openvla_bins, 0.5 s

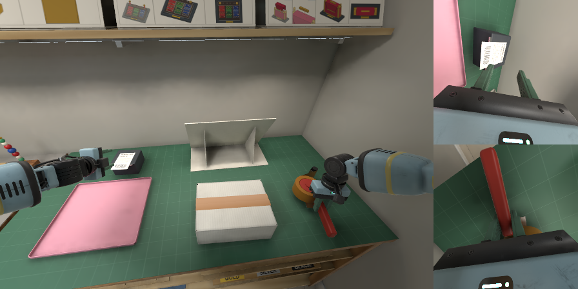R 409 253 630, -2 88 47, -99 -8 11, 22. L -455 58 675, -5 -12 99, -5 -99 -12, 52. Base. Camera 628, 0 -78 -62

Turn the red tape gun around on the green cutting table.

107 151 99 127 186 174 0 128 128 128 128 128 128 120 128 128 128
